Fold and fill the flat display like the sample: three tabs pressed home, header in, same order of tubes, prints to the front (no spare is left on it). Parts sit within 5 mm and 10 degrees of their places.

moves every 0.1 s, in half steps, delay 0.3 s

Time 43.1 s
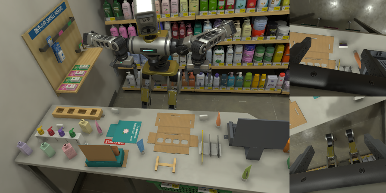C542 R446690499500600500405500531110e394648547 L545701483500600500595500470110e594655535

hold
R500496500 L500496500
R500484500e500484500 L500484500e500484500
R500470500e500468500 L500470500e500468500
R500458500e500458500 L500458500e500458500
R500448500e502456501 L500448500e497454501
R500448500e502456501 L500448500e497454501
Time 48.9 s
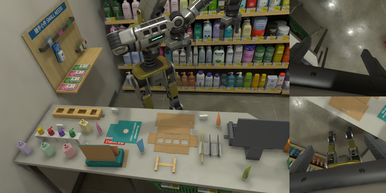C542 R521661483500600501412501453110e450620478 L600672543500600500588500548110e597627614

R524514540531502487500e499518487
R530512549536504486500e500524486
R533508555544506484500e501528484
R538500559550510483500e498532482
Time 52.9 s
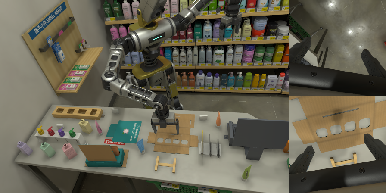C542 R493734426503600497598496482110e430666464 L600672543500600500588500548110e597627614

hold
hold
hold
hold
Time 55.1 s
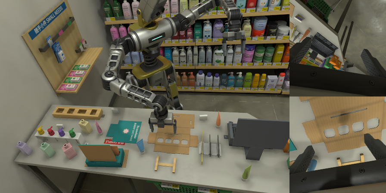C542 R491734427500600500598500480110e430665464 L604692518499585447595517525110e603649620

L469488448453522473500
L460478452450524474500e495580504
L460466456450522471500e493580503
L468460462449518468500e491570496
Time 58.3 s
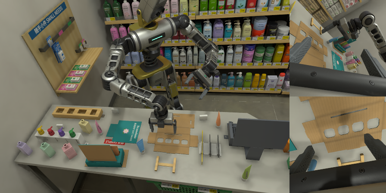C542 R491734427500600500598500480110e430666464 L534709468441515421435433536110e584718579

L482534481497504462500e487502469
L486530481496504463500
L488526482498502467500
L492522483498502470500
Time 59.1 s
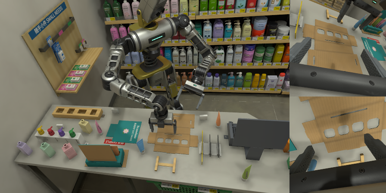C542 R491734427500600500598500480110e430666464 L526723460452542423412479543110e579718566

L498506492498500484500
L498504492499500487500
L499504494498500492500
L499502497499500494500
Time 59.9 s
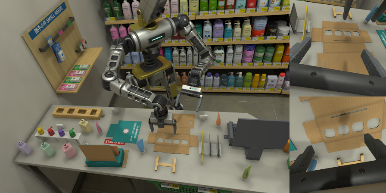C542 R491734427500600500598500480110e430666464 L525726456462549421410500543110e577718562

R498524499500500500460 L500572500498500499460
R497522501500500500466 L498564499500500500466
R499514502 L500540500
hold
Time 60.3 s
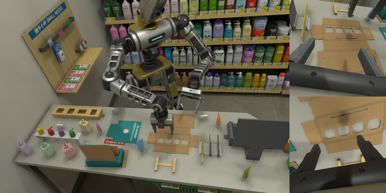C542 R491737427500600500598500480057e431667464 L525734456462548421410500543070e575721564

hold
L500500500
R500502500500500500496 L500502500
R498516499 L498514499
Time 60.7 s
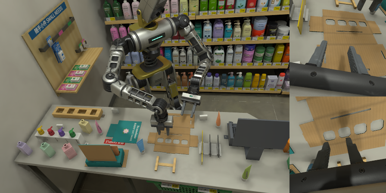C542 R490739427500600500598500480036e431668464 L525741456462548421410500543046e574722565

R498532499500500500496e504508501 L496526499
R497546498e506514502 L494538498
R497552498500500500497e508522503 L497542498
R498552499e507524504 L498534499
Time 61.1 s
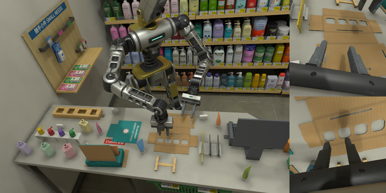C542 R490743427500600500598500480028e431669464 L525744456462549421410500543046e573722565

R498542499e508520503 L500520500
R500528500 L500510500
R500518500
R500510500
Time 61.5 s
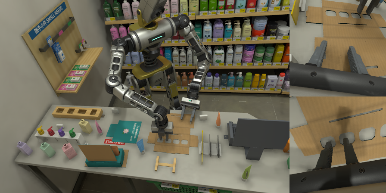C542 R490753426500600500598500480025e433674464 L524751455462549421410500543046e572723566

hold
hold
R500504500500500500496
hold
R500504500500500500496
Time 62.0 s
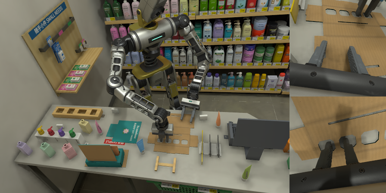C542 R490755426500600500598500480025e434675464 L524751455462549421410500543046e571723566

R500504500500500500496
R500504500500500500496
R500504500500500500496 L500500500
R500504500500500500496
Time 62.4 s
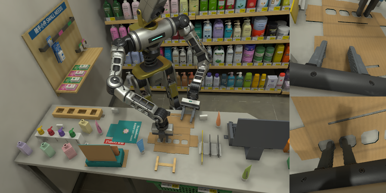C542 R490755426500600500598500480017e434675464 L524751455462549421410500543046e571723566

R500504500500500500496
hold
R499504502500500500497
hold
R497504501500500500497
hold
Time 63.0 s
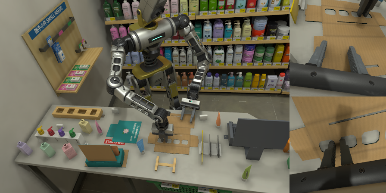C542 R490755426500600500598500480011e434675464 L524751455462549421410500543046e571723566

hold
L500506500
L500514500
R500502500496500499500 L500518500
R500498500492500502500 L500524500
R500490500482500505500 L501526503
R502484501472500506500
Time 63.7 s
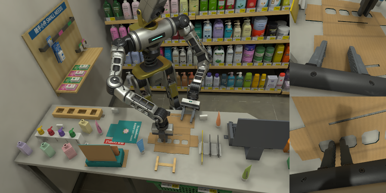C542 R490755426500600500598500480011e433675464 L524752455462547421410500543046e571723566

R501478503464500507500
R502476504461500508500
R503478507458500508500
R502478508458500508500
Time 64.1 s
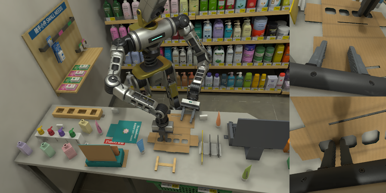C542 R490752427497599483598500480011e430671464 L524752455462546420410500543046e571723566

R503480509458500508500
R505480511458498508500
R506480513458498508500e528494497
R506480516458500508500e537502498
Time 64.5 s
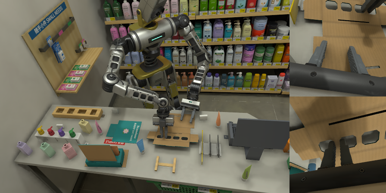C542 R490747428491588453598500480011e431669464 L524752455462546420410500543046e571724566

R506482516458500508500
R508484517458498508500
R508486520457498510500
R508486520458498508500
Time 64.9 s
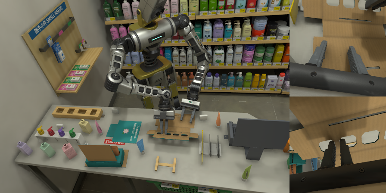C542 R490742431485568428598500479011e437670464 L524752455462545420410500543046e571723566

R508490517467500507500
R507494514477500506500
R506498509488498504500
hold
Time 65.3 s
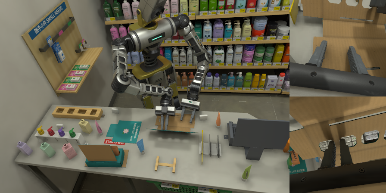C542 R491739434482542411598499480011e446675465 L524752455462545420410500543046e571723566

hold
R505504503502498501517
hold
hold
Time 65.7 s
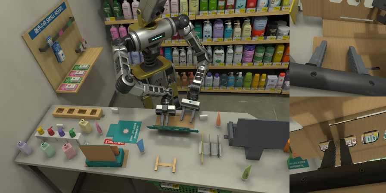C542 R491738435481533408598499480011e448676465 L524752455462546420410500543046e571723566

hold
R499500497
R502494504504502501500
R502484511510502499500
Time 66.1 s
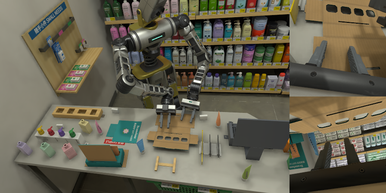C542 R492738436482534408598500481028e449676465 L524752455462546420410500543046e571723566

R500468507522500496500
R499454497533500493500
R496448481547500491500
R491450463557500490500
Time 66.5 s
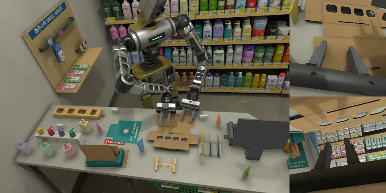C542 R492734438482542411598500480028e446672464 L524752455462546420410500543046e571723566

R489462445563500489500
R488476432563500489500
R487492422561500488500
R485506418558500488500
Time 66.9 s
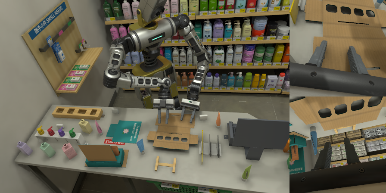C542 R490724431486574435598501480028e430660464 L524752455462546420410500543046e571723566

R486520423550498490500
R487530429539498492500
R488538439531500494500
R488542449524500497500
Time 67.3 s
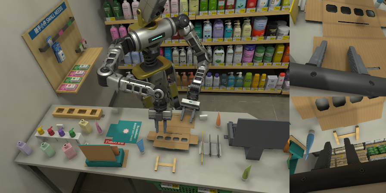C542 R487724414494596471598500480028e428660464 L524752455462546420410500543046e571723566

R493536464516500498500
R498518482
hold
hold
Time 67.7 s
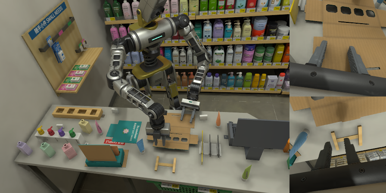C542 R485732403498599490598500480028e441667463 L524752455462546420410500543046e571723566

hold
R499504497
hold
R499518502
R501536506
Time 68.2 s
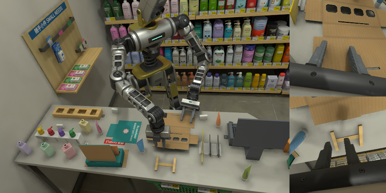C542 R485732402498599490598500480028e441667463 L524752455462546420410500543046e571723566

R502558508
R504572512500502500500e506524502
R504568512e505524503
R502554511
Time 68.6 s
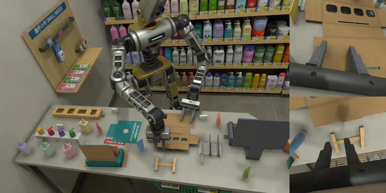C542 R485737403498599490598500480028e441671464 L524752455462546420410500543046e571723566

R503534514
R504516515
R502498511
R504488515
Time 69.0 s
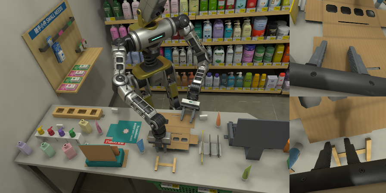C542 R485750406498599490598500479028e441675464 L524752455462546420410500543046e571724566

R508474517
R509464518
R510458521
R509456526
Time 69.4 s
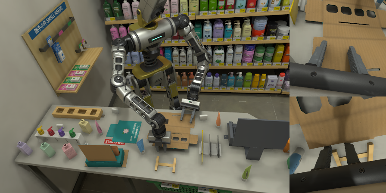C542 R485749409498599489598500478028e438673464 L524752455462546420410500543046e571723566

R511456534
R513456542
R517460554e476472501
R517464564e474472502
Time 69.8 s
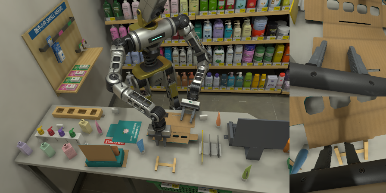C542 R486739413498599489598500478028e433668464 L524752455462546420410500543046e571723566

R519472575504498501500e477480502
R519482583507498500500e483486503
R518494584510498499500
R518502584510500499500
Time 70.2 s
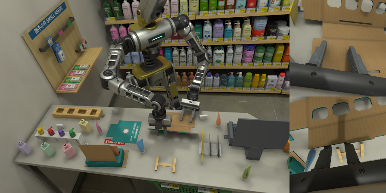C542 R489730424498599489598499478028e427662464 L524752455462546420410500543046e571723566

R518508582510500499500
R515512575512500501500
R512512561512500501497
R510508543
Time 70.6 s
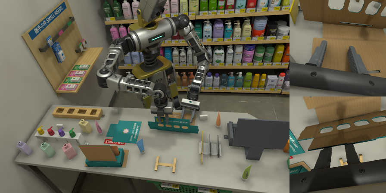C542 R493727442500600494598499479028e425662465 L524752455462546420410500543046e571724566

R505506525504498501500
R502504508503498499500
hold
hold
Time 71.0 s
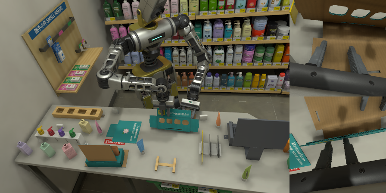C542 R495729453500600499598500479025e425663464 L524752455462546420410500543046e571724566

hold
hold
R498520492500502500500
R498538484500504500500
R498544482502504501500e506510499
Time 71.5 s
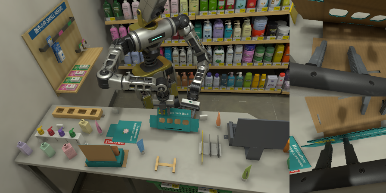C542 R495729454500600500598500479025e425663464 L524752455462546420410500543046e571724566

R498540484500504500500
R499536490
R499530494
R501516498
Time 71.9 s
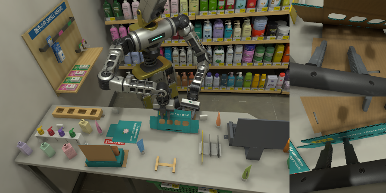C542 R495737451500600500597500476025e426665464 L524752455462546420410500543046e571724566

hold
hold
R502502501508500498500
R502506504519500496497
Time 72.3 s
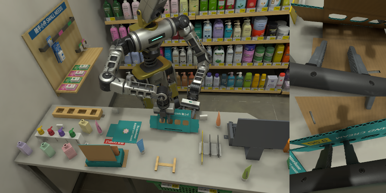C542 R495741450500600500597500476025e426667464 L524752455462546420410500543046e571724566

R502510504529500493500
R501512506534500492500
R501512506537500491500
R503514507537500491500
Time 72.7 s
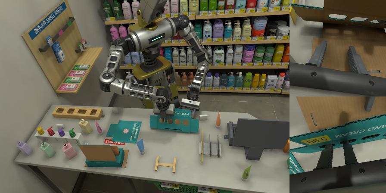C542 R495742451503599512597500476022e426669464 L524752455462546420410500543046e571724566

R502518508532500492500
R502524511522500496500
R504532515511500498500
R504538515
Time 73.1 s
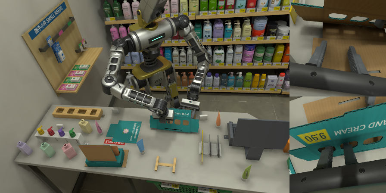C542 R495744453510592537597499476022e429675465 L524752455462546420410500543046e571724566

R503534514
R503524509
hold
R502504501
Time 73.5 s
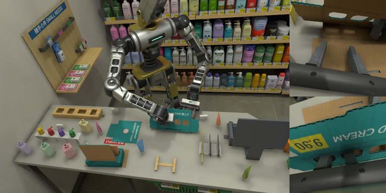C542 R496751456511590542597500476022e430679465 L524752455462546420410500543046e571724566

hold
hold
R501502498500498500496
hold
R500502500500500500496
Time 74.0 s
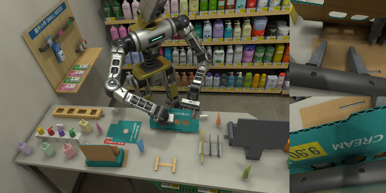C542 R496753457511590542597500476022e430680466 L524752455462546420410500543046e571724566

hold
R501500498500500500496
hold
hold
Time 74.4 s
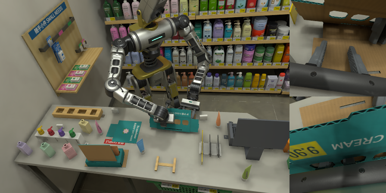C542 R496753457511590542597500476016e430680466 L524752455462546420410500543046e571724566

hold
hold
R502502497
hold
R502502497500500500506
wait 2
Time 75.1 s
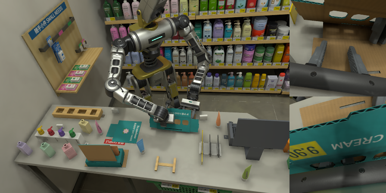C542 R496753457511590543597500476016e430680466 L524752455462546420410500543046e571724566

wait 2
R507504512503498499500
R511506524507498497500e501502503
R509514523e503504502
R507522512501500498506e506508502
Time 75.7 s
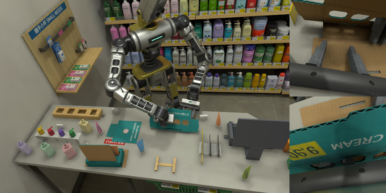C542 R496753457511590543597500475016e430681466 L524752455462546420410500543046e571724566

R504524508
hold
R503524509503498499506
hold
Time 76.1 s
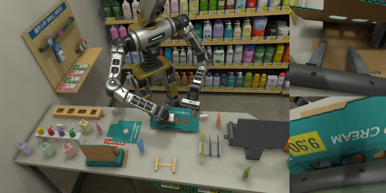C542 R497753459512589545597500475014e431680466 L524752455462546420410500543046e571723566

hold
hold
L503514502
L505502503
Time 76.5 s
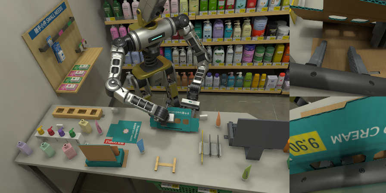C542 R497753459512588545597500475014e431680466 L524752455462546420410500543046e571723566

L508500506505506496500
R503524509499498502500 L512500508501510498500
R502526508493500503500 L508512506500508500500
R500526507485500504500 L504522501
R500528507477500506500 L503526499
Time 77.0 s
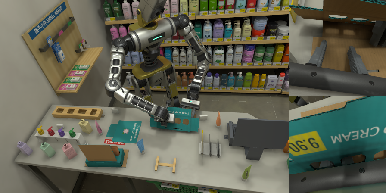C542 R497753459512588546597500476014e431680466 L525752456460548422411501546046e574721566

R500530507471500507500
R500532507470500509500
R498534506470498509500
R498534506470498509500
